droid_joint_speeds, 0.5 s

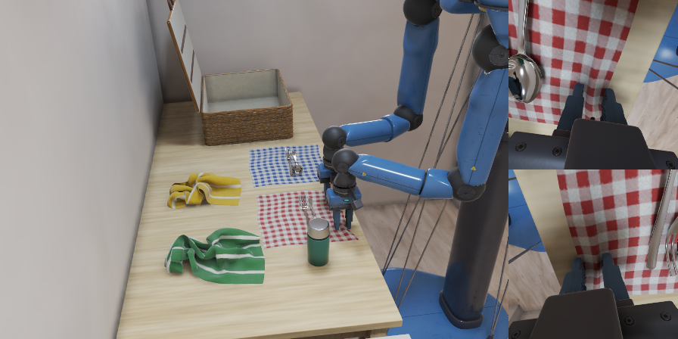R joints -25 -5 105 0 -100 -65, 375 -76 13, 0 0 -100, 100 0 0, 25. L joints -25 -4 104 0 -100 -65, 380 74 13, 0 0 -100, -100 1 0, 26. Torso joints 716. Base. Camera 707 1207 926, -5 -85 -52, -99 10 -6

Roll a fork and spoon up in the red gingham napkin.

[0.00, -0.01, 0.00, 0.01, 0.02, 0.00, 0.80, 0.00, 0.01, -0.01, 0.00, 0.00, 0.00, 0.78, 0.000, 0.000, 0.000, 0.000]
